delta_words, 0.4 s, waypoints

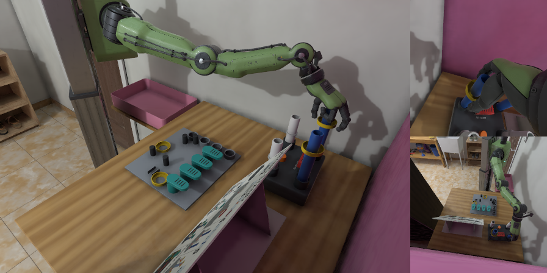R 381 449 664, 15 99 7, 62 -4 -78, 71, tips 15 3 125, 23 89 125, 7 90 125, -10 40 64. Base. Camera 662, 0 61 79, 100 0 0

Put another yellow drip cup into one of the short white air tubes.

R up 67 ccw 5 open 1t499500500i501500500m500500500r500500501 B500500500
